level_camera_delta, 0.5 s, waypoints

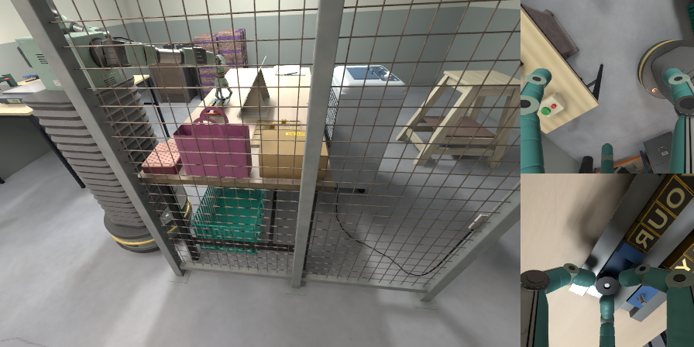R -288 551 1544, -1 100 0, -100 -1 8, 31, tips 0 -24 132, 20 12 132, -20 12 132. L -1179 309 1585, 0 100 0, 99 0 -17, 142, tips 0 82 147, 71 -41 147, -71 -41 147. Base. Camera 579, -3 63 78, 100 5 0

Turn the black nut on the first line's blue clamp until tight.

R500499501501357500499t500500500i500500500m501500500 L500500500500500500500 B500499500
